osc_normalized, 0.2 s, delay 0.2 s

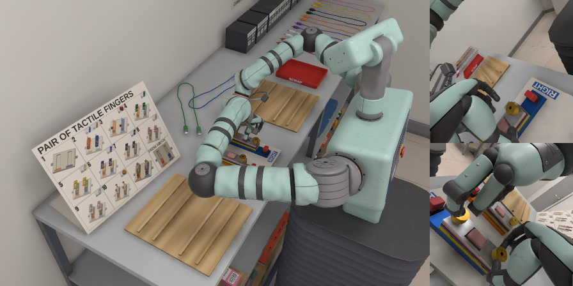R 474 -48 905, 0 0 -100, 2 100 0, 11, tips 14 22 91, 15 54 92, 6 38 53. L 396 -37 935, 0 -1 -100, 15 99 -1, 33, tips 13 -8 95, 13 -71 95, 6 -37 62. Base. Camera 11 926 1847, 36 -64 -68, -87 -50 1

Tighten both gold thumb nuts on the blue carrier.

[-0.005, 0.004, 0.072, 0.000, 0.000, 0.000, 0.34, -0.006, -0.051, 0.006, -0.013, 0.064, 0.004, 0.000, -0.004, 0.028, 0.038, 0.272, 0.073, 0.007, 0.001, 0.101, -0.01, 0.000, 0.000, 0.000, 0.000, 0.000, 0.000, 0.000, 0.000, 0.000, 0.000, 0.000, 0.000]
